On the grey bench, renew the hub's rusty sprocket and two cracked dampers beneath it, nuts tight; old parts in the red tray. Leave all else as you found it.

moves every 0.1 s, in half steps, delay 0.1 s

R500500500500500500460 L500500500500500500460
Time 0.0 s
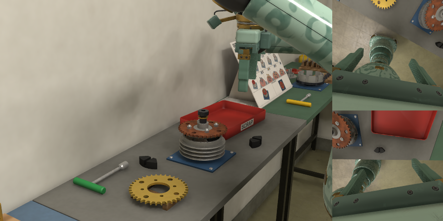C518 R575565595499600500534500594110e556539531 L548562494501600501534499594110e527501425

R500500500500500500460 L500500500500500500460
R502498498500500500460 L502500498500500500460
R502498498500500500460 L502498498500500500460
hold
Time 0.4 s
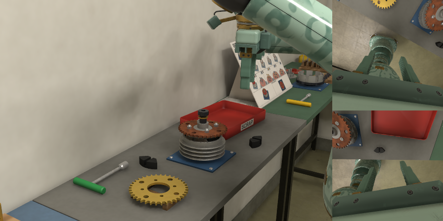C518 R575565595500600500534500594058e556539531 L548562494501600501534499594058e527502425

R500500500
L500500500
hold
hold
hold
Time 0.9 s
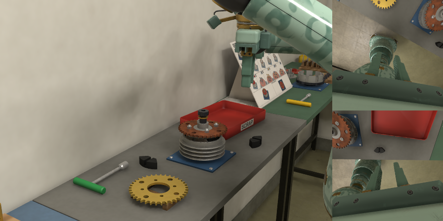C518 R575565595500600500534500594029e556539531 L547562494501600501534499594029e527501424

hold
R502496500 L502498500
R502486498e502488498 L502486498e514468498
R502470498e507472497 L502468498e529438495
R502454498e511460498 L504454499e533426495
R504452499e510456500 L504452499e527434496
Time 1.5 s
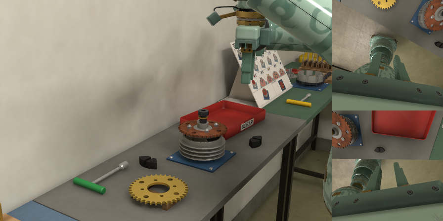C518 R575562595500600500534500594029e557536531 L547559494501600500534499594029e530495424

R500456500e511460498 L500456500e521442497
R498472500e508474499 L498470500e514454500
Re504488499 L498486500e508474501
Le504492501
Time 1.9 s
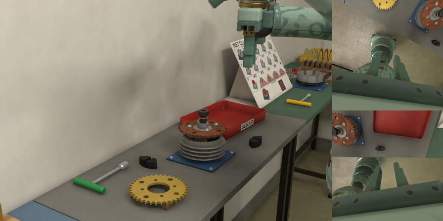C518 R575553595500600500534500594029e559528531 L548550494501600500534499594029e535482423

hold
L500498500
hold
R502498500
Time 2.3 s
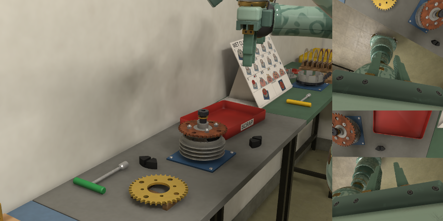C518 R575553595500600500534500594029e559528531 L547550494501600500534499594029e535481424

B502498498
B505496495
B510493491
B514490487
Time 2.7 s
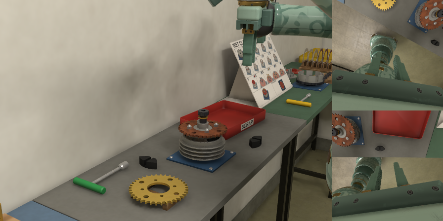C518 R575553596499600500534500594029e559528532 L547550496501600501535499594029e534481425

B517487483
B519484480
B522482478
B524481477
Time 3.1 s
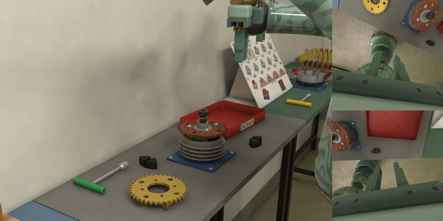C518 R577553606500600500539500592029e558528543 L544550507501600501539499592029e528481437

B525480475
B525479474
B526479474
B525480475
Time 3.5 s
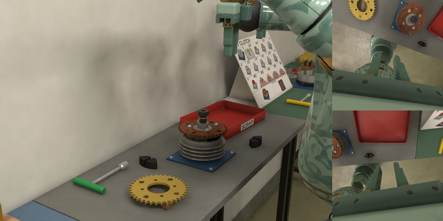C518 R580553621500600500545500589029e557528559 L541550525501600500546499589029e520481456

B524481477
B523482478
B520484480
B517487483
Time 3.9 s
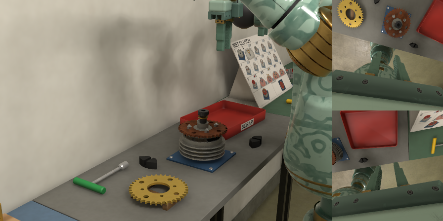C518 R585553635500600500552500586029e557528576 L539550542501600500552499585029e513481475

B514490487
B510492490
B506495494
hold
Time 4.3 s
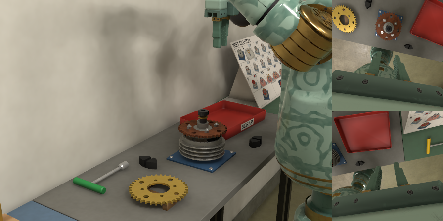C518 R588553644500600500555500583029e558528585 L538550552501600500556499583029e509481487

hold
hold
hold
hold
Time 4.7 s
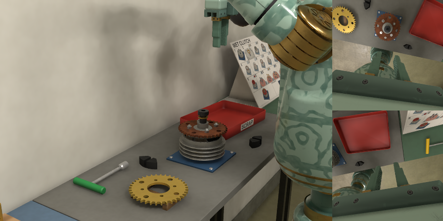C518 R589553644500600500555500583029e558528586 L538550553501600500556499583029e509481488

hold
hold
hold
hold
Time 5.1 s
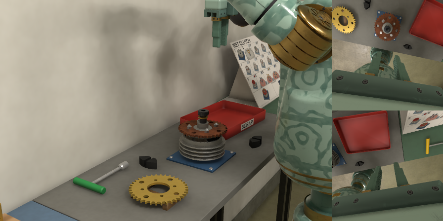C518 R589553644500600500555500583029e558528586 L538550553501600500556499583029e509481488

R508498501501500496500
R517496505501502492500
R529494509504502487500
R541492511505502481500
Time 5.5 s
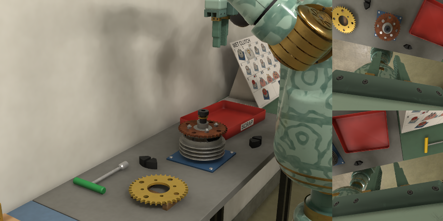C518 R590553645502600501556498583029e558528587 L538550553501600500556499583029e509481488

R551488512507504473500
R561482514508504467500
R568474515509504461500
R575464514511506455500
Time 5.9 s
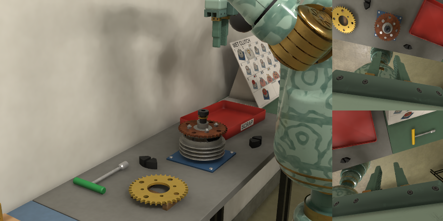C518 R600550648521598505556484581029e560534590 L538550553501600500556499583029e509481488

R579454513513506447500
R578442509512506441500
R572426506513506433500
R560410502514506427500
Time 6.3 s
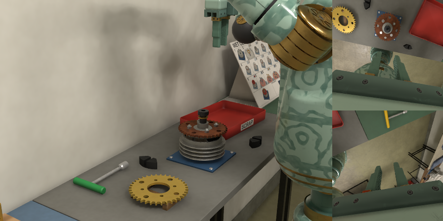C518 R616541650555583511549457576029e564545596 L538550553501600500556499583029e509481488

R545396495513506419500
R522384489514506413500
R490378484515504407500
R455376476517502399500
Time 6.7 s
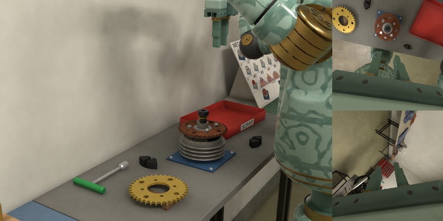C518 R626520650591539514519430569029e572559601 L538550553501600500556499583029e509481488

R416382470514500391500e582586520
R373400471508496382500e598586520
R333432478495496371500e614582519
R307474492480500363500e629574519
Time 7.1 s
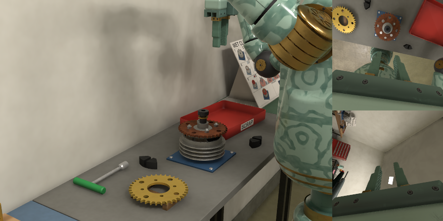C518 R609496644592463515462431562029e588576605 L538550553501600500556499583029e509481488

R304518510470508365500e634556520
R312558519467518367500e634538522
R324590519474526366500e632520522
R339620508488530366500e628504521
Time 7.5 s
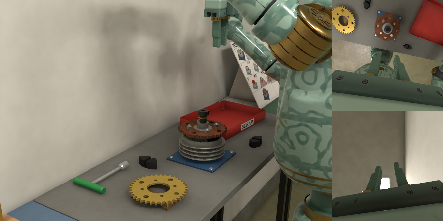C518 R569498645524407527430503571029e614588609 L538550553501600500556499583029e509481488

R352648490504528367500e622488522
R372670466520520369500e611474525
R396678444533508376500e597462526
R419676424541492385500e578452531
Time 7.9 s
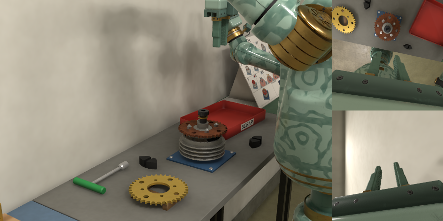C518 R538527644444423531476551583029e638586613 L538550553501600500556499583029e509481488

R444656412547478398500e555446537
R463622407549466415500e532440542
R475580409546458429500e509436546
R486536416542456442500
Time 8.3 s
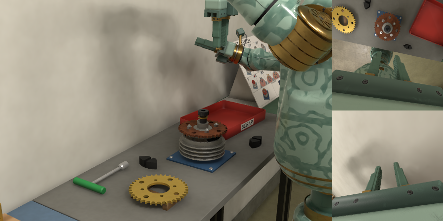C518 R524560626403477504496530595029e650577620 L538550553501600500556499583029e509481488

R496500424538452454500
R509482437535454457500
R523476447535458461500e481424539
R537476458536460465500e486424534
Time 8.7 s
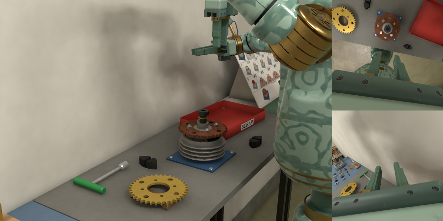C518 R523564611406517471472507596029e647563629 L538550553501600500556499583029e509481488

R552480468534462465500e493428527
R561488476532466465500e497436520
R568500481531470463500e500442514
R575514486527474458500e500450510
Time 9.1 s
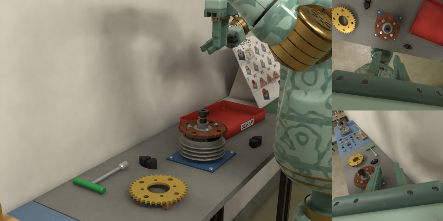C518 R533562604424548457449495586029e646548635 L538550553501600500556499583029e509482488

R578528493524482453500e503460507
R579540501522490451500e499466504
R578546509523498449500e497468506
R575548514522504451500e495478503
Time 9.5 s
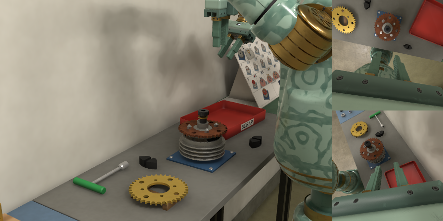C518 R549568603450577460437500578029e647539636 L538550553501600500556499583029e509481488

R569546522524510453500e495482503
R565540523525512458500e495482503
R559534526524514463500e495486503
R550526527523514471500e498490502
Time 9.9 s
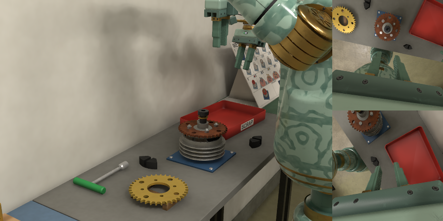C518 R564579607477595477443507582029e647535637 L538550553501600500556499583029e509481488

R542520525520512475500e496490501
R535514522517510481500
R527508519517508485500
R522506514514506488500
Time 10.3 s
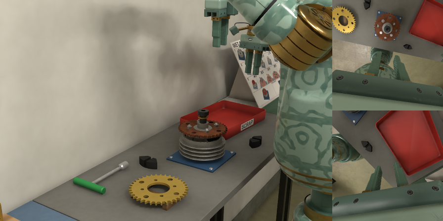C518 R573584612494599492453504588029e646533637 L538550553501600500556499583029e509481488

R514504511510506491500
R509502508
R504500503502502498500
hold
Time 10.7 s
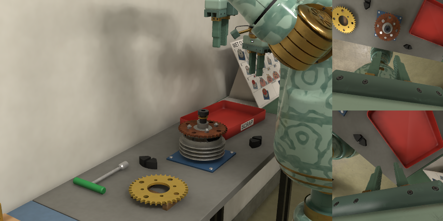C518 R576585615500600499456501590029e646532637 L538550553501600500556499583029e509481488

R500500498
hold
hold
hold
L498508500500546500517
